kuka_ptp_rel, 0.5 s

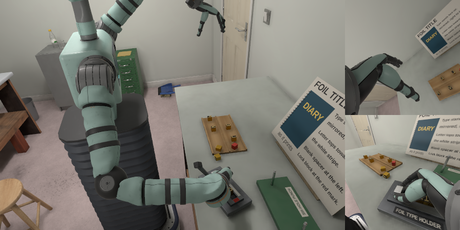R joints -5 46 8 85 123 -81 3, 354 -386 895, -17 68 -71, 98 21 -3, 10, tips 13 24 105, 13 56 105, 5 37 52. L joints 130 34 -90 88 121 -92 108, 464 -52 1310, 0 0 -100, -100 0 0, 81, tips 13 10 103, 18 -89 104, 3 -90 105. Torso joints 350. Base. Camera 140 -924 1554, 13 82 -56, 97 -22 -10

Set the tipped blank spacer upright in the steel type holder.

R: PTP_REL {A1 0.06, A2 0.00, A3 -0.02, A4 -0.09, A5 0.01, A6 -0.03, A7 -0.02}
R: GRIP(16.7)
R: SET_thumb({thumb_x -0.6, thumb_y -2.0, thumb_z 0.1})
R: SET_index({index_x -0.5, index_y 6.9, index_z -0.3})
L: PTP_REL {A1 -0.03, A2 -0.06, A3 0.00, A4 -0.10, A5 -0.01, A6 0.00, A7 -0.05}
